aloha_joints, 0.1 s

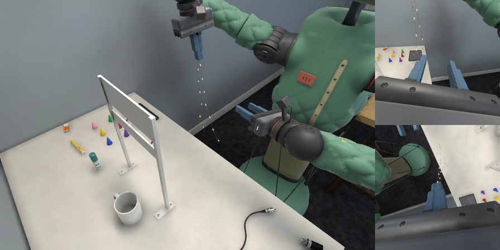R joints -31 116 59 122 132 -92 -17, 539 -304 475, -9 18 -98, 94 -32 -14, 0. L joints 92 40 -93 127 -16 24 -87, 515 -127 339, -33 -93 -14, -92 35 -17, 45. Torso joints 629. Camera 1029 76 751, -55 -49 -68, -65 76 -1
[1.605, 0.706, -1.620, 2.214, -0.272, 0.412, -1.513, 0.41, -0.547, 2.028, 1.030, 2.123, 2.300, -1.610, -0.295, 0.00, 0.629]

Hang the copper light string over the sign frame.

[1.605, 0.706, -1.619, 2.216, -0.272, 0.414, -1.512, 0.41, -0.547, 2.028, 1.030, 2.122, 2.300, -1.610, -0.295, 0.00, 0.629]
